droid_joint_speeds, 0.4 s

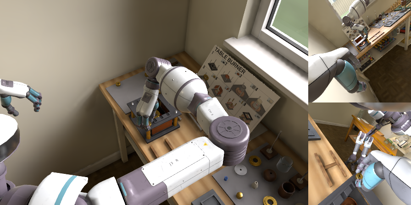R joints 121 56 -101 98 125 -99 -115, 604 -304 134, 0 0 -100, -91 41 -1, 17, tips 21 40 152, 34 78 155, 9 77 153. L joints 121 75 -83 137 97 -60 4, 501 178 255, 1 0 -100, -50 86 -1, 58, tips 21 -19 153, 30 -97 154, 6 -97 155. Torso joints 453. Base. Camera -123 -447 1100, 66 10 -75, 15 -99 0

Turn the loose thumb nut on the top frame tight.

[-0.09, 0.48, 0.13, 0.33, -0.05, 1.05, 1.58, 0.99, 0.003, 0.016, -0.006, -0.002, -0.007, -0.002, -0.002, -0.009, -0.003, 0.00, 0.00, 0.00, 0.00, 0.00, 0.00, 0.00, 0.51, 0.000, 0.000, 0.000, 0.000, 0.000, 0.000, 0.000, 0.000, 0.000, 0.000, 0.000, 0.000, 0.000]
